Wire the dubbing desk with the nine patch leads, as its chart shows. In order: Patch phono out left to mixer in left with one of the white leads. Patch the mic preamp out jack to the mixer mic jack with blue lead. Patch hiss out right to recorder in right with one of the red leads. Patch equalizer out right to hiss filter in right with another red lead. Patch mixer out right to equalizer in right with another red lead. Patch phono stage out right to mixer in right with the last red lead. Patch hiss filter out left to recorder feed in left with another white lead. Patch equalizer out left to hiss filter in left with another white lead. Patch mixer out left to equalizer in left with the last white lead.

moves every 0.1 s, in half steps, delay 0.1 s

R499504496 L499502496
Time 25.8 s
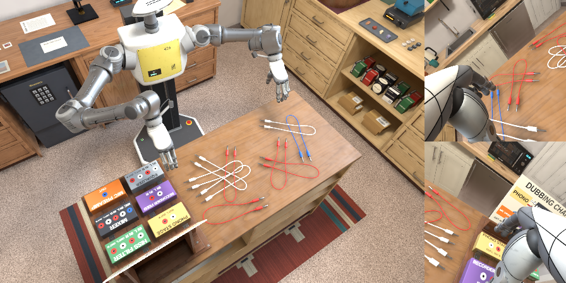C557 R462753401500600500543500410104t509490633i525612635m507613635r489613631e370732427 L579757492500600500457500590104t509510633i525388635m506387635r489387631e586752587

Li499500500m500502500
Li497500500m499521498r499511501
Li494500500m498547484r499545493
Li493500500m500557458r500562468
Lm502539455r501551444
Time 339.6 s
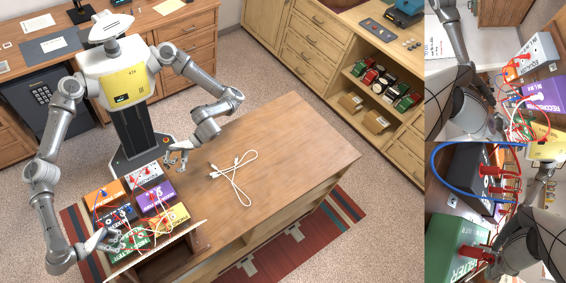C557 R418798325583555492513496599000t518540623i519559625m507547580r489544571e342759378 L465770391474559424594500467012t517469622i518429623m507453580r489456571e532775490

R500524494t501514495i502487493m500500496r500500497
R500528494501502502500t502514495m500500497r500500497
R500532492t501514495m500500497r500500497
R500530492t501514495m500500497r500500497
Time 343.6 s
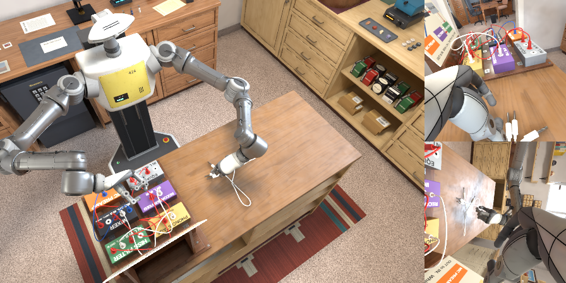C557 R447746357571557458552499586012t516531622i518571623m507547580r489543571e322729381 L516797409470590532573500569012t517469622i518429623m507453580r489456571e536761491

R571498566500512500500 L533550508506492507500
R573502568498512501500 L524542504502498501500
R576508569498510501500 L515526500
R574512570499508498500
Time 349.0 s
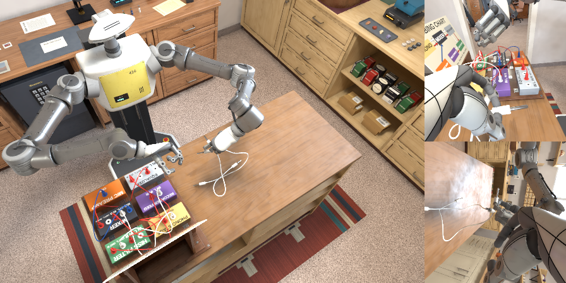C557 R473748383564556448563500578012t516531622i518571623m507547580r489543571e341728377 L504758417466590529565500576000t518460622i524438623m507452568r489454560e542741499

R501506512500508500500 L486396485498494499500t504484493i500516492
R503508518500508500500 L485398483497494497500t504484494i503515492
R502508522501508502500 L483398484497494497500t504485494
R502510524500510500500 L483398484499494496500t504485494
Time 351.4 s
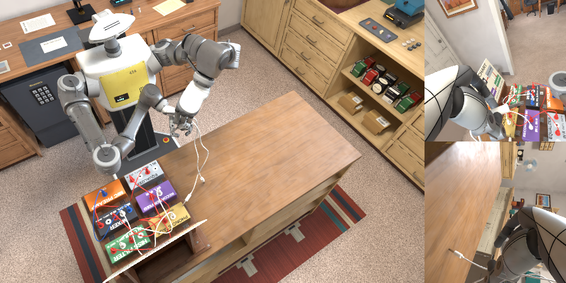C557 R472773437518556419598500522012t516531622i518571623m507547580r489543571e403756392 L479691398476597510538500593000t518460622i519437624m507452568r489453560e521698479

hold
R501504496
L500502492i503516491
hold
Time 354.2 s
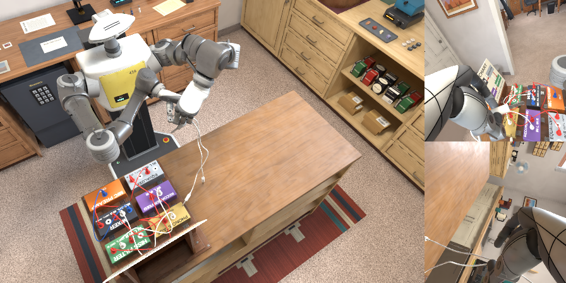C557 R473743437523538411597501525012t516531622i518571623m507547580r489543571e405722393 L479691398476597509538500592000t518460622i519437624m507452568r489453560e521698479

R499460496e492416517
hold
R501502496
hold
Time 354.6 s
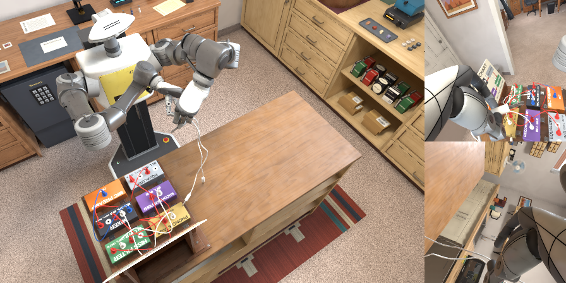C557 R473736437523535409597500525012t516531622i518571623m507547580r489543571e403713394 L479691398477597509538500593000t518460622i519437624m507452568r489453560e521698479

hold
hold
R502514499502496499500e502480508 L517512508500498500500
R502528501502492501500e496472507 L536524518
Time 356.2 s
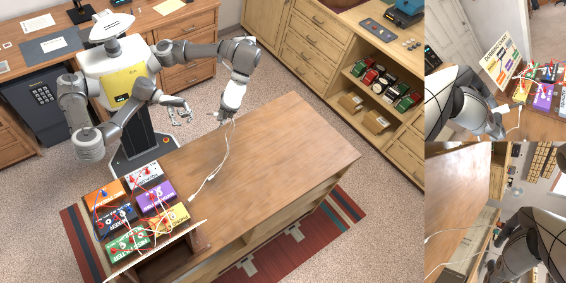C557 R476756440541546421588501547012t516531622i518571623m507547580r489543571e395726387 L516715421474597503515501599000t518460622i519437624m507452568r489453560e544716517

R510536497507484502500e487518491 L574560547500480500500
R509536496507482504500 L574562547500482500500
R509536496507482504500 L572566547502482499500t503487495i495513492
R509536496507482504500 L572572547502480501500t502492497i492508495
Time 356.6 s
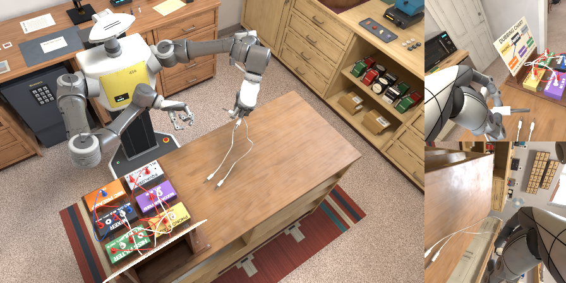C557 R478763440549550429582501557012t516531622i518571623m507547580r489543571e389731384 L532727432474597499501501600000t518461622i528440623m507452568r489453560e546721534

R511536493508482506500 L572578547501480504500t503494498i494507496
R511534493508482506500 L572582547499480504500t503494498i498507497e487498601
R507524496505488503500 L567582545499482504500t503493498i501506498
L563582544500482506500t503493498
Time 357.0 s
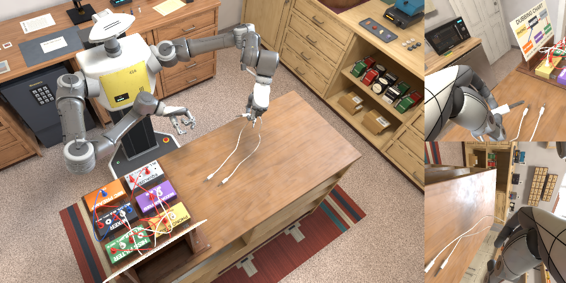C557 R481769441555556438575501567012t516531622i518571623m507547580r489543571e384736382 L547743442472596496487501599001t518462622i519438623m507452568r489453560e545723550

L558580539500484506500t503491497i501508496
L552578534498486509500t504489496i502510495
L547576529497488513500t503488496i502511494
L547578529496488517500t504487495i503512493
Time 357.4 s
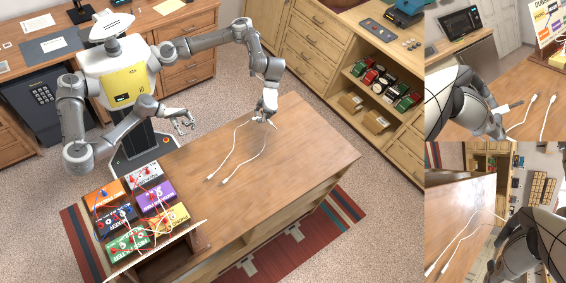C557 R481770441556556438574500567012t516531622i518571623m507547580r489543571e384736381 L558759450466594491476501597000t518461622i519438623m507452568r489453560e543725560

L544576528495488522500t501485494i503515492
L540572527494488524500t502483493i503516491
L535566522492492527500t501483493
L529562517491494527500t502483493i503516492
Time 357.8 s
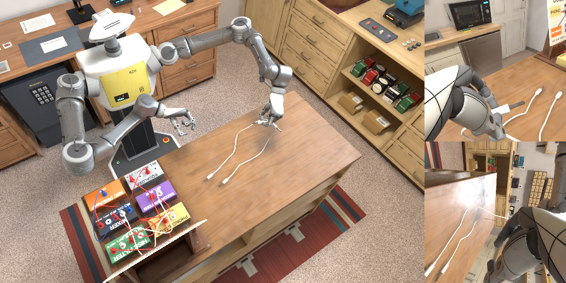C557 R481770441556556438574500567012t516531622i518571623m507547580r489543571e384736381 L566774456452587484468500595000t518461622i519438623m507452568r489453560e543730562

L526554512490494525500t501483493
L521546509492496525500t501483494e500516506
L518540508492498525500t502483493e501516502
L516538506491498527500t502483493e504528499
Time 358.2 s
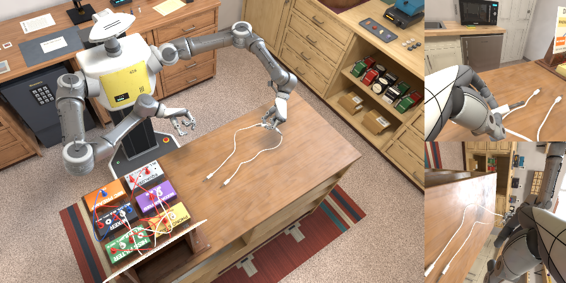C557 R481770441556556438574500567012t516531622i518571623m507547580r489543571e384736381 L570784459438575477466500594000t518461622i519438623m507452568r489453560e544736560

L514536505491498527500t502483493i503517491e501540504
L512534505491498527500t502483493
L511528501489500528500t502483493e497552505
L508522500489500528500t502483493e497554503
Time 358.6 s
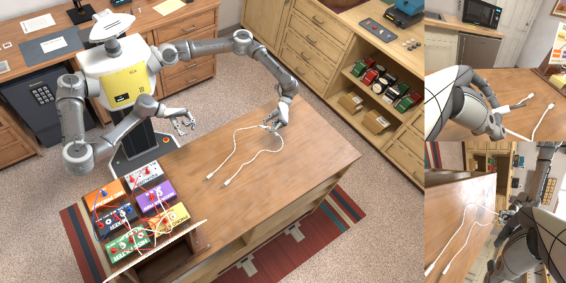C557 R481770441556556438574500567012t516531622i518571623m507547580r489543571e384736381 L572790461425559471464500593000t518461622i523439623m507452568r489453560e545748558

L504516499494500518500t501487495i498512494e496534507
L501506498t501492497i498507496e495504514
R499502496 Lt501492497e496492517
L499502496500500500500t501492497
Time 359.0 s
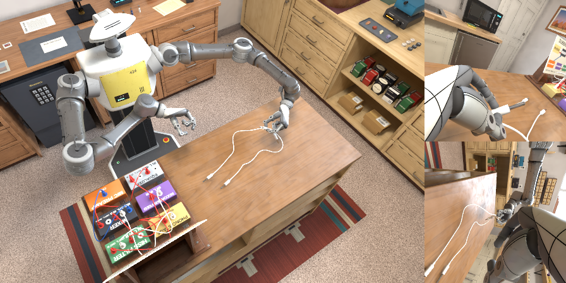C557 R481770441556556438574500567012t516531622i518571623m507547580r489543571e384736381 L573791461419550469464500593000t518461622i519438624m507452568r489453560e545753556

Lt501492497
hold
hold
L502502499
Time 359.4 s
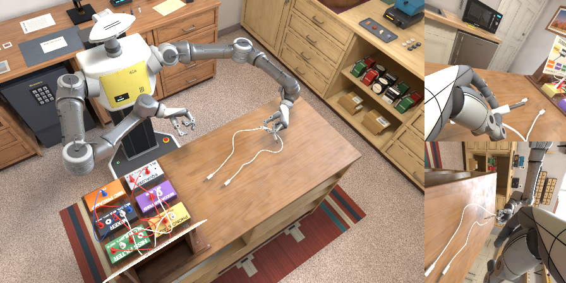C557 R481770440556556438574500567012t516531622i518571623m507547580r489543571e384736381 L572791461419550469464500593000t518461622i520438624m507452568r489453560e545754556

R499504498
hold
hold
hold
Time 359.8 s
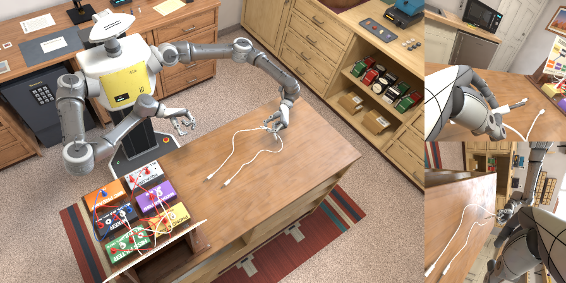C557 R481770441556556438574500567012t516531622i518571623m507547580r489543571e384736381 L573791461419550469464500593000t518461622i520438624m507452568r489453560e545754556

hold
Lr499502503
Lr499501504
Lr499501505
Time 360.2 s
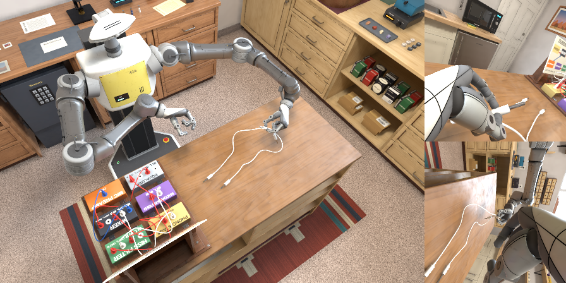C557 R481770441556556438574500567012t516531622i518571623m507547580r489543571e384736381 L573791461419550469464500593000t518461622i520438624m507452568r488455562e545754556

Lr500501504
Lr500502503
Lr500502502
Lr500502502
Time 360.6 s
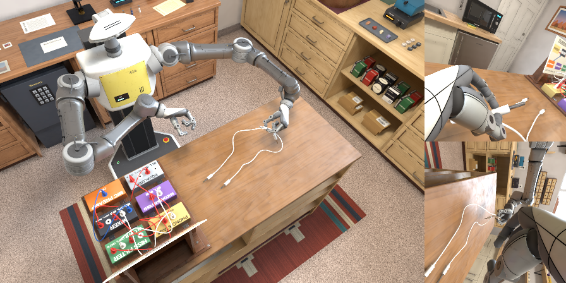C557 R481770441556556438574500567012t516531622i518571623m507547580r489543571e384736381 L573791461419550469464500593000t518461622i520438624m507452568r488458568e545754556

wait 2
Lr500502503
hold
Lr500502503
Lr501502503
hold
Lr500502503
hold
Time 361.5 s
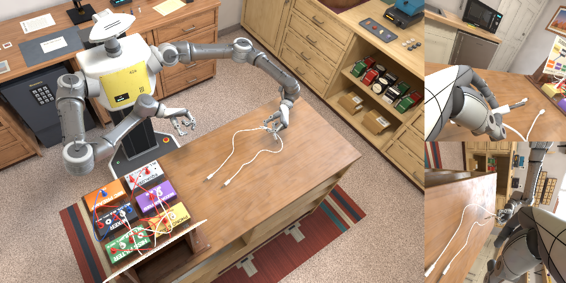C557 R481770441556556438574500567012t516531622i518571623m507547580r489543571e384736381 L573791461419550469464500593000t518461622i520438624m507452568r488463575e545754556

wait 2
L499522498503500495500
L496542501504500491500e494510524
L492556508505500486500e487520538
L486558518506500482500e486510549
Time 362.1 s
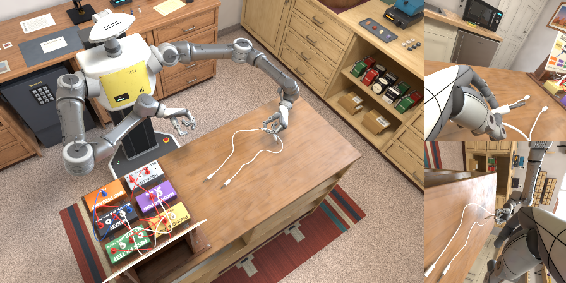C557 R481770441556556438574500567012t516531622i518571623m507547580r489543571e384736381 L572797462421554470464500593000t518461622i520438624m507452568r488463576e544757558

L480558528508500482500e485494555
L476558533508500482500
L474554536508500482500
L476550533506500484500
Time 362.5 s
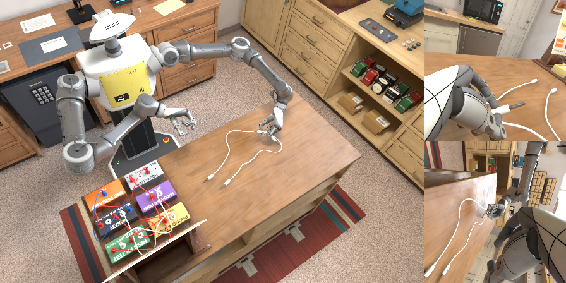C557 R481770441556556438574500567012t516531622i518571623m507547580r489543571e384736381 L568809468429565473464500593000t518461622i520438624m507452568r488463576e542756567

L482542525505500488500
L488532518504500491500
L496518507
L498508501
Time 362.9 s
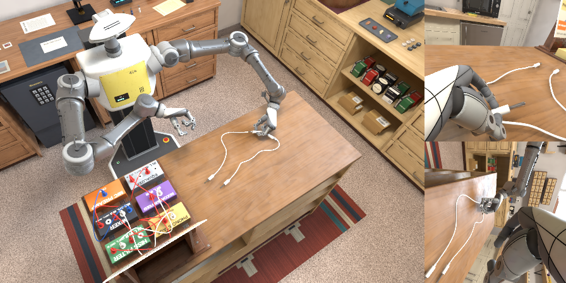C557 R481770441556556438574500567012t516531622i518571623m507547580r489543571e384736381 L565816474435571475464501593000t518461622i520438624m507452568r488463576e540755572

L501504496502500499500
hold
hold
Lt500502500i499498500m500501509r501496498
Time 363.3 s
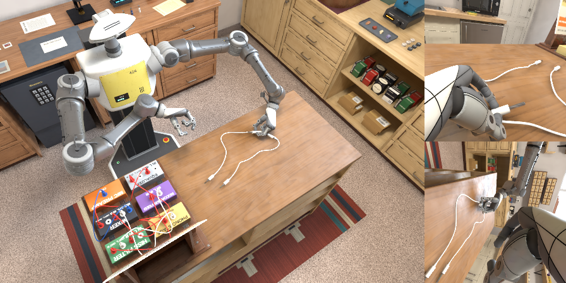C557 R481770441556556438574500567012t516531622i518571623m507547580r489543571e384736381 L565817474435572475464500593000t518461622i520438624m507452568r488463576e540754572

R499502498 Lt499506500i498493500
Lt498510500i497490500r501496498
Lt499507500i499493500m500500502r500497498
Lt500503500i500498500m500500502
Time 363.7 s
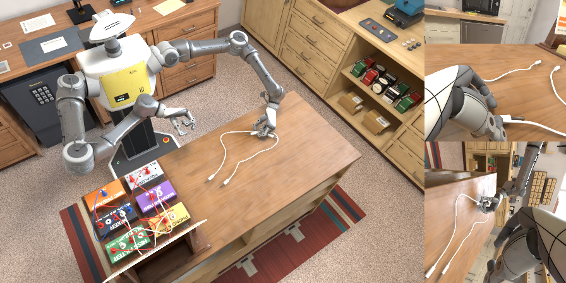C557 R481770441556556438574500567012t516531622i518571623m507547580r489543571e384736381 L565817474435572475464500593012t516469622i518429624m507453576r490458573e540754572

Lm500500504
Lt500499500
hold
L499502498
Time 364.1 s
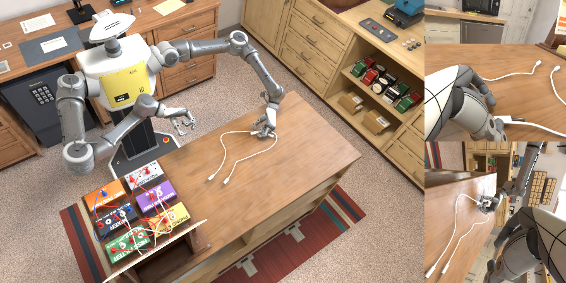C557 R481770441556556438574500567012t516531622i518571623m507547580r489543571e384736381 L565817474435572475464500593013t516470622i518429624m507453580r489457572e540754572

L499496498
L501484498
L503464497
L504446501
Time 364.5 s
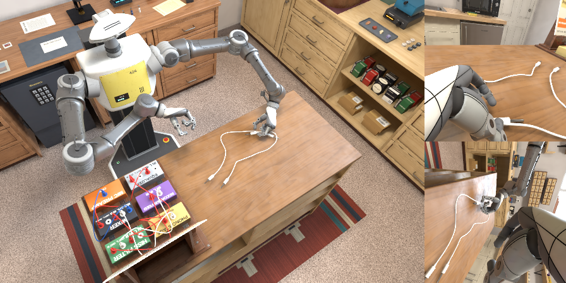C557 R481770441556556438574500567012t516531622i518571623m507547580r489543571e384736381 L565813474435572475464500593013t516469622i518429624m507453580r489457572e540752572

L509430512
L515424525501500496500
L527424542502500493500e485408529
L539432556504500493500
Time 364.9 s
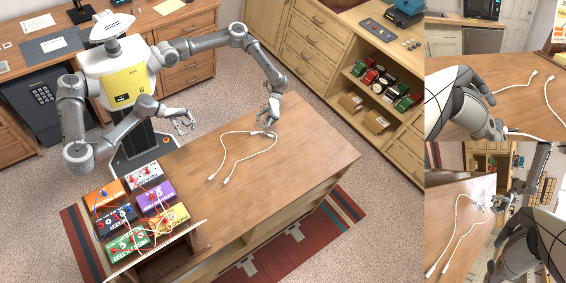C557 R481770441556556438574500567012t516531622i518571623m507547580r489543571e384736381 L568798480437574475464501593013t516469622i518429624m507453580r489457572e539740576

L552446567502500493500
L559464569503502495500e482472525
L557478562503502495500e488502524
L547490548503500495500e493514520
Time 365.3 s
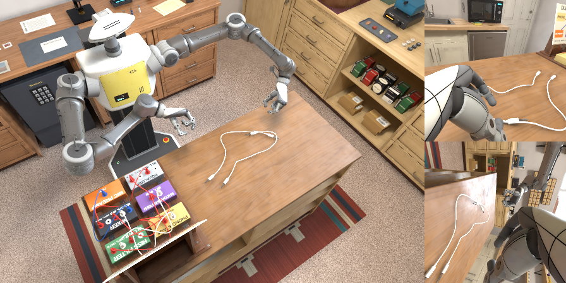C557 R481770441556556438574500567012t516531622i518571623m507547580r489543571e384736381 L579789494441577477464501593013t516469622i518429624m507453580r489457572e537735579

L529496524e492504517
L512502505
hold
hold
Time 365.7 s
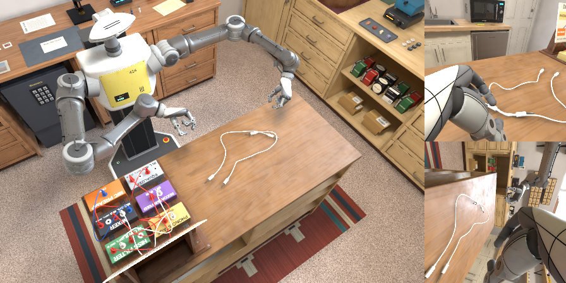C557 R481770441556556438574500567012t516531622i518571623m507547580r489543571e384736381 L582788498442578477464501593013t516469622i518429624m507453580r489457572e536738580

R499508498 L485506473
R496512501500498500500 L464508449
R494516500502492499500 L447512429502494501500e488480518
R492518500502484499500 L437514417501488502500
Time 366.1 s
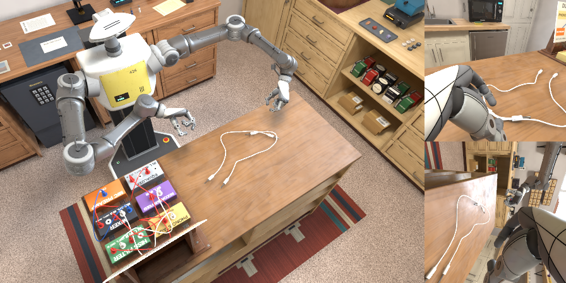C557 R480772441557556440573500569012t516531622i518571623m507547580r489543571e383738381 L576789490442578477463500593013t516469622i518429624m507453580r489457572e536737581

R492520500500482500500 L431516410499484502500
R492520502500482500500 L431516410499484502500
R494520502500480500500 L431518410499484502500
R494522502502480501500 L431520410498484501500
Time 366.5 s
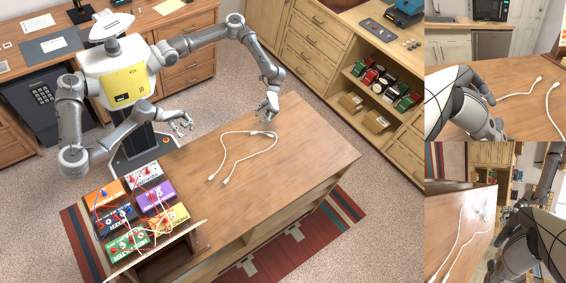C557 R479775443565556448563500578012t516531622i518571623m507547580r489543571e377741379 L561791472443577471454499589013t516469622i518429624m507453580r489457572e536735580

R492522500502482501500 L429520411498484501500
R492522502502482499500 L428520413499484502500
R492522502500480500500 L428520413499484502500
R494522502500480500500 L428522413499484502500
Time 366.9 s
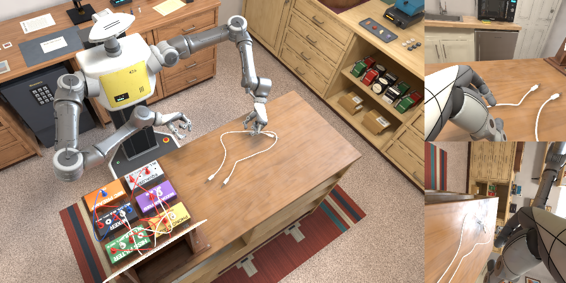C557 R478779444571556457552500586012t516531622i518571623m507547580r489543571e372743378 L547795455446577465444499583012t516469622i518429624m507453580r489457572e539737574

R494522502500480500500e496500501 L424522412497486503500e513570478
R492524500502482499500e487498497 L426524412496486501500e508608473
R492524500502482499500e485500498 L430524413496484501500e502626460
R492526500502482499500e487504499 L432524412496482501500e495628450
